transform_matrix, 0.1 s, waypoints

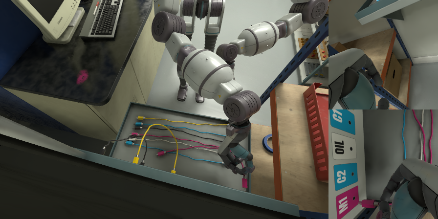R 913 193 908, 72 58 -37, -4 -50 -86, 0, tips 25 45 134, 28 63 135, 9 55 79. L 455 176 704, 0 -1 -100, -87 -49 0, 17, tips 24 -32 133, 26 -84 135, 9 -54 93. Base. Camera 1015 -30 1539, -45 -14 -88, -15 99 -7
right matrix: 0.688 -0.041 0.724 0.913 -0.641 -0.501 0.581 0.193 0.339 -0.864 -0.372 0.908; gripper: 0.000; thumb: 0.025 0.045 0.134; index: 0.028 0.063 0.135; middle: 0.009 0.055 0.079
left matrix: 0.485 -0.874 0.001 0.455 -0.874 -0.485 -0.006 0.176 0.006 0.002 -1.000 0.704; gripper: 0.017; thumb: 0.024 -0.032 0.133; index: 0.026 -0.084 0.135; middle: 0.009 -0.054 0.093
base: 0.000 0.000 0.000

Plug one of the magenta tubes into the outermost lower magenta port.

right matrix: 0.666 -0.059 0.744 0.919 -0.665 -0.500 0.555 0.191 0.339 -0.864 -0.372 0.906; thumb: 0.028 0.071 0.117; index: 0.034 0.039 0.116
left matrix: 0.487 -0.873 0.007 0.455 -0.873 -0.487 -0.008 0.176 0.010 -0.003 -1.000 0.704; index: 0.025 -0.085 0.135
